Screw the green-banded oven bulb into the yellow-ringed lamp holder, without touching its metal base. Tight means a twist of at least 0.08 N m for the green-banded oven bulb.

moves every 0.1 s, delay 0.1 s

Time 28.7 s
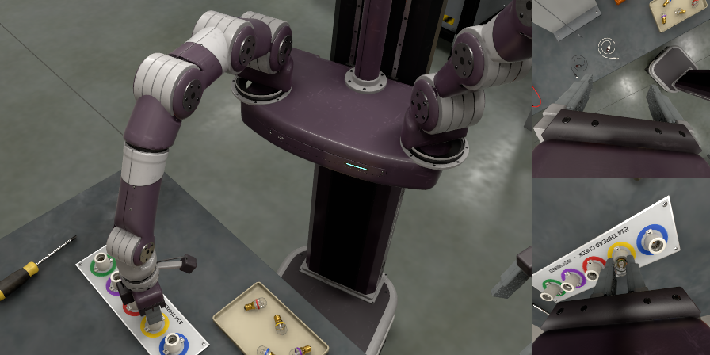C547 R443754392501600501523500403021e462640426 L588687349467594490492508599094e591593410

R496500499500556502500
R496500500500555501500
R496499500500555501500
R496499501501555501500
R497499501501555501500
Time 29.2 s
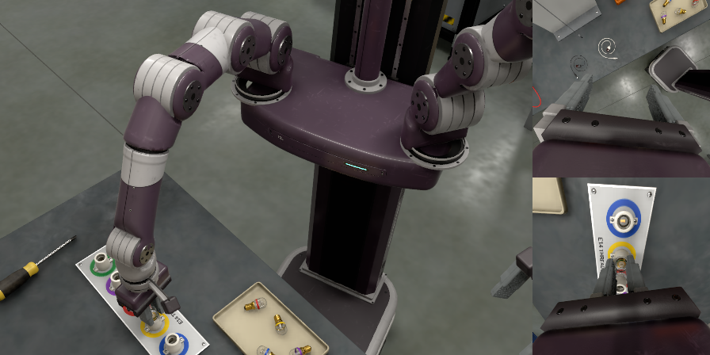C547 R443754391501600500421501438021e462640426 L588687349467594490492508599094e591593410

R497499501501556501500
R497499502501555501500
R498499502501552501510
R498499502500533501508
hold
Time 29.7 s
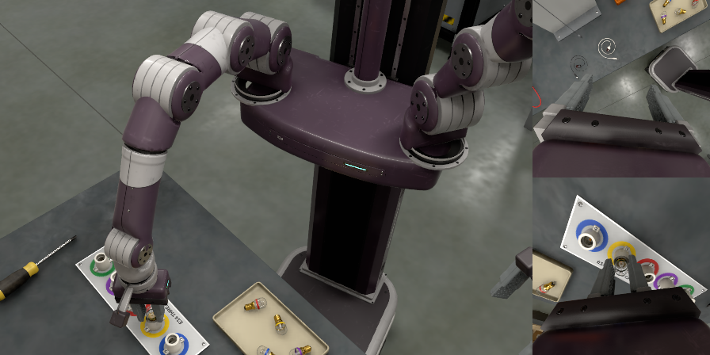C547 R442754391501600500403501523030e462640427 L588687349467594490492508599094e591593410

hold
hold
hold
hold
hold
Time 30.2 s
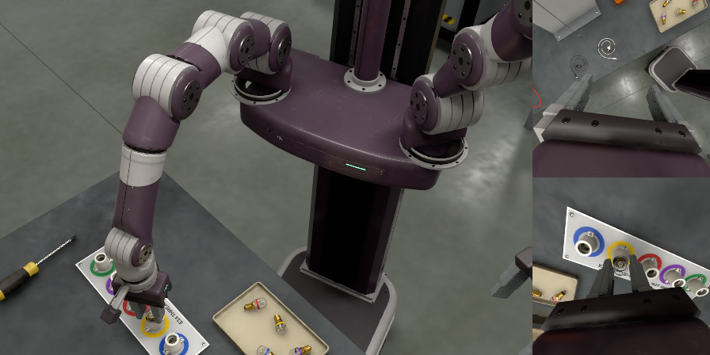C547 R442754391500600500403500524029e462640427 L588687349467594490492508599094e591593410

R500500501500477500500
R500500501500455500500
R500499501500445500500
R500499501499445500500
R500499501499445499500
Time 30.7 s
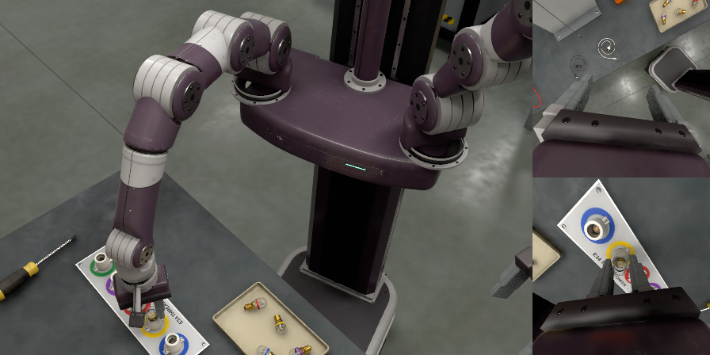C547 R442754391499600500412499453029e462640426 L588687349467594490492508599094e591593410

R500499502500445499500
R500499502500446500500
R500500501499445500500
R500500501499445499500
R499499501500445499500
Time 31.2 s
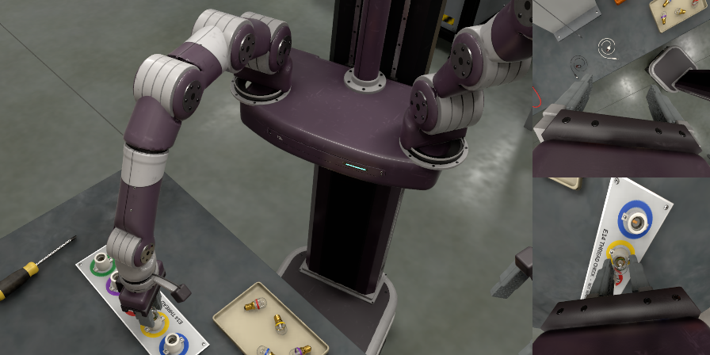C547 R442754391500600500495500400029e462640427 L588687349467594490492508599094e591593410

R499499501500445500500
R500499501499445500500
R500499501499445500500
R500499501500445500500
R500499501500444500500
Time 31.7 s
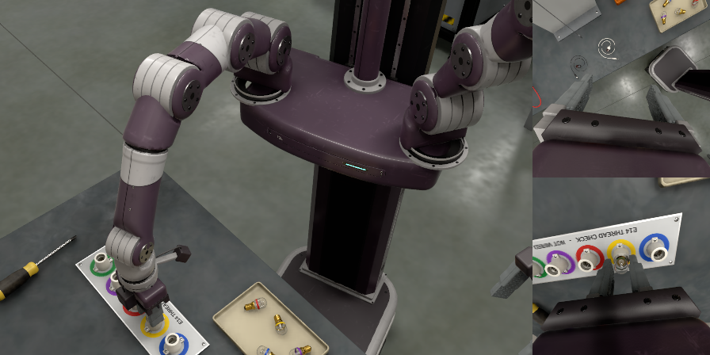C547 R442754391500600499582500443029e462640427 L588687349467594490492508599094e591593410

R500499501500445499500e498499497 Le500500500
R500499501500445499500
R500500501499445500500
R500500501499445500500
R500499501499444500500
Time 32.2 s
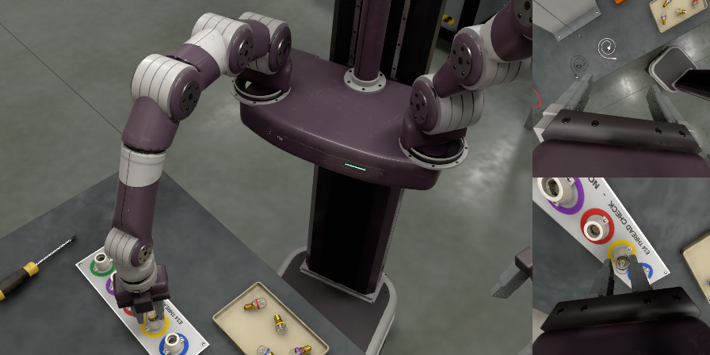C547 R442754391500600500591500541029e462640426 L588687349467594490492508599094e591593410

R500499501500445500500
R500499501500446500500
R500500502500445500500
R500499502499444499500
R500499501499445499500
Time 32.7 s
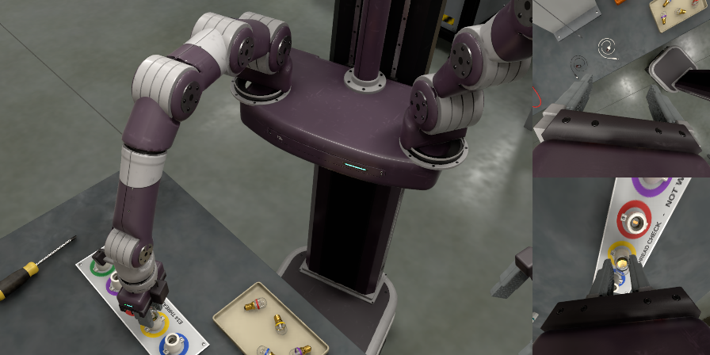C547 R442754391501600500512499599029e462640426 L588687349467594490492508599094e591593410

R500499501499445500500
R500499501499445500500
R500499501499449500500
R499499501500468500500
hold
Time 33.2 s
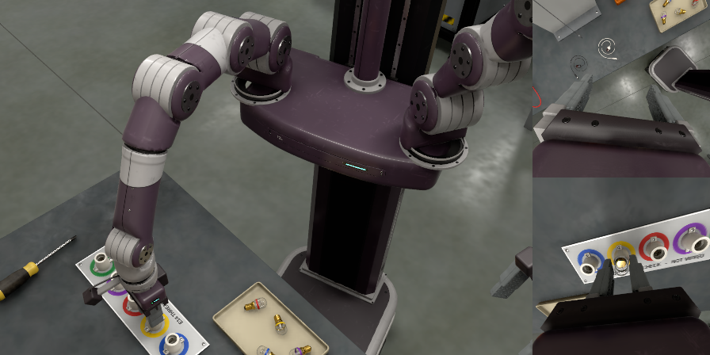C547 R442754391500600501430499572029e462640426 L588687349467594490492508599094e591593410

hold
R500500501499500500488
hold
hold
hold
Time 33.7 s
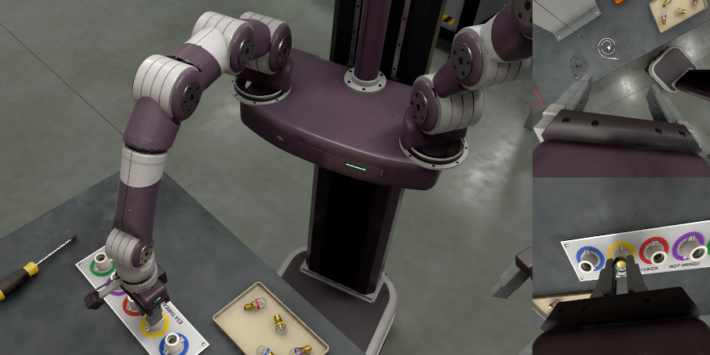C547 R442754391500600500429500571021e462640426 L588687349467594490492508599094e591593410

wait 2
R500499502500522500500
R500499502500543500500
R500499501501551500500
R501499501501552500500
R501499501500552500500
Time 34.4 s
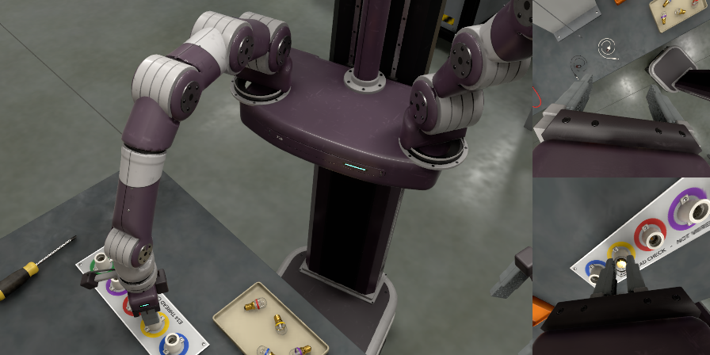C547 R442754391500600500491500600021e462640426 L588687349467594490492508599094e591593410

R501499500500551500500
R501499500501552500500
R500499499501552500500
R500499499501552500500
R500499498500552500500
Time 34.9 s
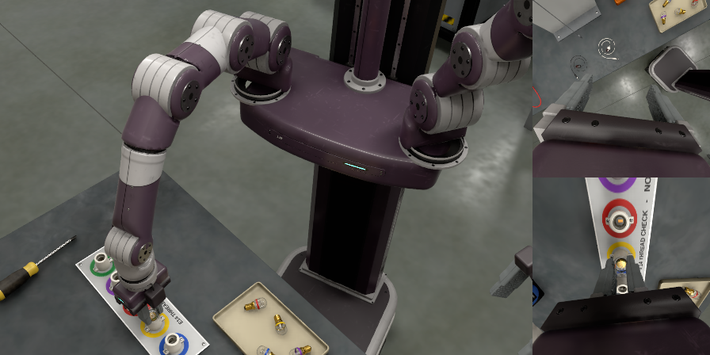C547 R442754392500600500577500564021e462640427 L588687350467594489492508599094e591593410

R500499498500552500500
R499499498500552501500
R499499498500552501500
R499499497500552500500
R498499497499552501500
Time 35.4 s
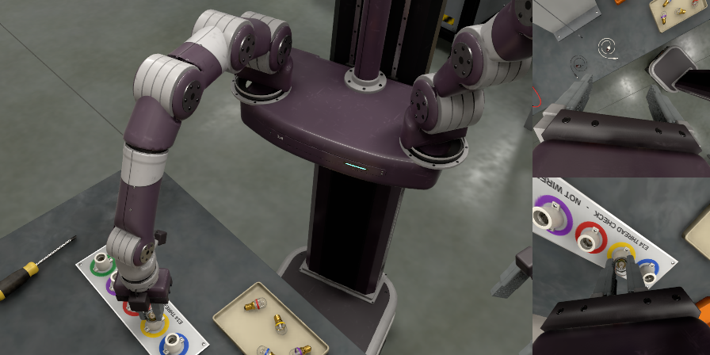C547 R443755392501600501593500464021e462640426 L588687349467594490492508599094e591593410

R498499497499552501500
R497499498499552501500
R497499498500552501500
R496499498500552501500
R496499499500552502500
